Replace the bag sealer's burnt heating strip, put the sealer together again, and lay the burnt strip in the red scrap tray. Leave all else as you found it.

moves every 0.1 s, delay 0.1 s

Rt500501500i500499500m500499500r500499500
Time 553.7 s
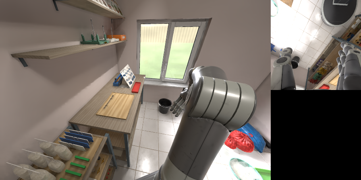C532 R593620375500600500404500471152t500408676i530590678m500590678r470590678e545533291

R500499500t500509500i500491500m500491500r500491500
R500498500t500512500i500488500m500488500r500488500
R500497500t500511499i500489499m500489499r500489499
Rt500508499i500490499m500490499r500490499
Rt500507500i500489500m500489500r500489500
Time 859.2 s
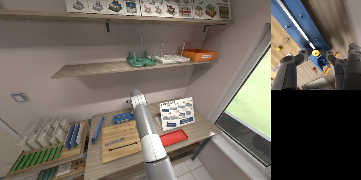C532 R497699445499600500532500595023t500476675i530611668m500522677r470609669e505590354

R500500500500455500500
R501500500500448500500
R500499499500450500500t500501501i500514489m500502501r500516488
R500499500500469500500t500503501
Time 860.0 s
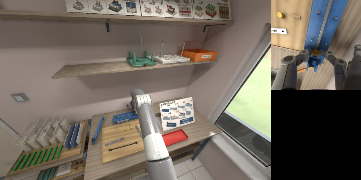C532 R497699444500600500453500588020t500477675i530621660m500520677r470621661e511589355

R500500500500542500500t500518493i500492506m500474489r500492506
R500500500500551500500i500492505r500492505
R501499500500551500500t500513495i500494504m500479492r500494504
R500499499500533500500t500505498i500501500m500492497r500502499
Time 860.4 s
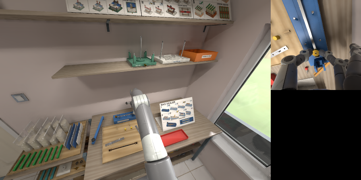C532 R498699445500600500514500599017t500478675i530610668m500519677r470609669e508590355

Rt500499500i500505496m500500499r500506496
R502500499t500498500m500501500
hold
Ri500499500r500504497
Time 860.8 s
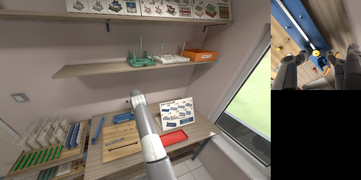C532 R497699444500600500533500594022t500477675i530611668m500522677r470611668e505590354

R501500500500499500500i500499500m500499499
Ri500506495
Rm500498499r500503498
R500499500
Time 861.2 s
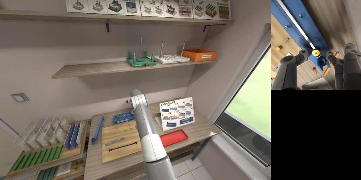C532 R497699444500600500532500595023t500476675i530607671m500522677r470615666e506590354

R500491500r500501499
R500483500m500498499
R500486499
R500495499t500499500i500509493m500501500r500504497
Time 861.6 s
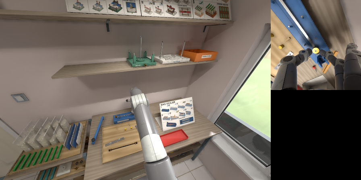C532 R497695445500600501532500595022t500476675i530608670m500521676r470615665e506588354

Rt500498500i500510492m500503501r500506495
Rt500498501i500510492m500503502r500507494
Rt500498501i500510493m500503502
Rt500491504i500508494m500509504r500505496
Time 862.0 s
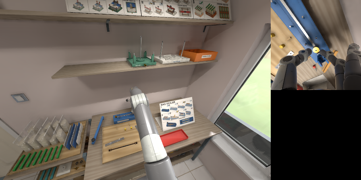C532 R497694444500600500532500595026t500474675i530613667m500523678r470619662e506587353

Rt500471507i500507494m500529506r500505496
Rt500451504i500506495m500550503
Rt500445498i500504496m500554497
Rt500457494m500540494r500502498
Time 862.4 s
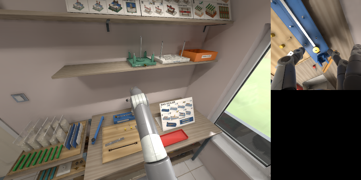C532 R497694444500600500532500595115t500432682i530621660m500570683r470623659e506587353

Ri500504496
Rt500489496i500503497
Rm500502499
R501499500t500501499i500504496m500497500r500502498
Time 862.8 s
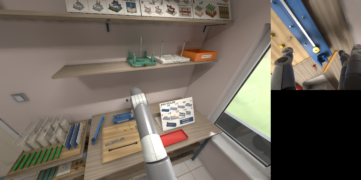C532 R497694444500600500532500595152t500409677i530620661m500590678r470623659e506587353

R507489502500501500500t500510499m500488500
R516478504500503500500t500510499
R530481507501507500500t500510499m500490499
R543493510501509499500t500508499m500490499
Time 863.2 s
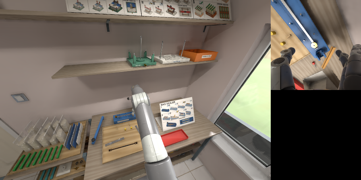C532 R503688446500600501535499594137t500418676i530620661m500579679r470622659e507585353

R549500512501510499500t500507500m500489500
R550503512501511499500t500507500m500488500
R545508510501510500500t500507500m500488500
R540516509501508499500t500507500m500488500
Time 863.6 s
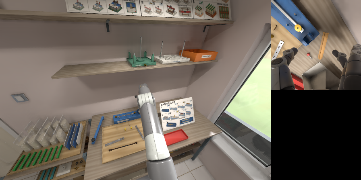C532 R524688451501600502550498587115t500427676i530620661m500565678r470622659e516587355

R533524508501506499500t500508500m500488500
R524529506501505499500t500508500m500488500
R515532504501504499500t500509500m500488497
R508533502501502500500t500509499m500488491
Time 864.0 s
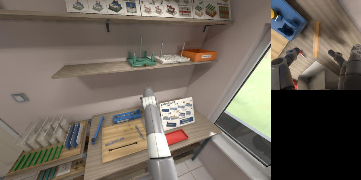C532 R537700454502600502558497582092t500435676i530620661m500551678r470622659e523596359

R504530501t500510500m500487485
R502526500t500510500m500488486
R500515500t500510500m500490491
R499505500t500511494m500490496
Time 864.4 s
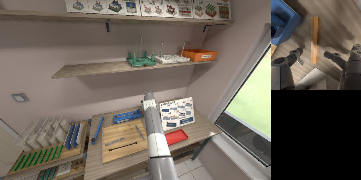C532 R539712454502600503559497581065t500446676i530620661m500534662r470622659e525604362

Rt500512489m500491499
Rt500512484m500493499
Rt500513487m500495500
Rt500510492m500495500
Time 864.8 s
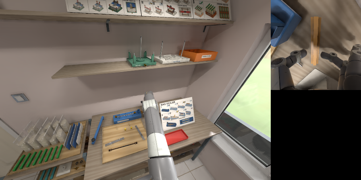C532 R539713454502600503559496581039t500461664i530620661m500524660r470622659e525605362

Rt500507497m500496500
Rt500505499
Rt500504500
Rt500507500
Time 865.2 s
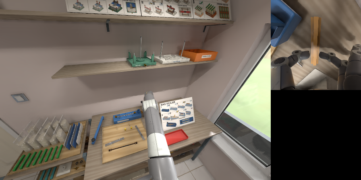C532 R539713454502600503559496581026t500470657i530620661m500520660r470622659e525605362

hold
Rt500505500
Rt500499500
R500505499t500501499i500504497m500495498r500501499
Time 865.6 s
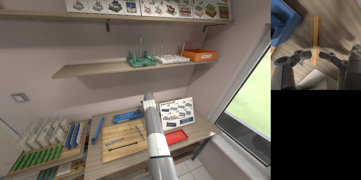C532 R539713454502600503559496581020t500476658i530620661m500519660r470622659e525605362

R500510498500499499500t500502500i500505496m500499500r500502498
R500512498t500503499i500504497m500497499
R500511499500499500500t500503500i500502498m500502501r500504496
R500510499
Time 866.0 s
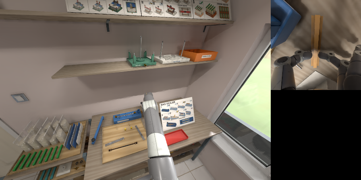C532 R539717454503600503558496582016t500478657i530623658m500517659r470621660e524606362

R500509500r500505496
R500506501
Rr500503497
Rt500500501
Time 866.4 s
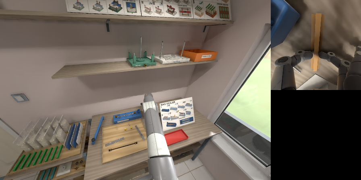C532 R539720454503600503557496582016t500479657i530624657m500519660r470625657e525609363

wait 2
Rt500504501m500495500
hold
R500500500t500504501m500495500
Rt500504500m500501499
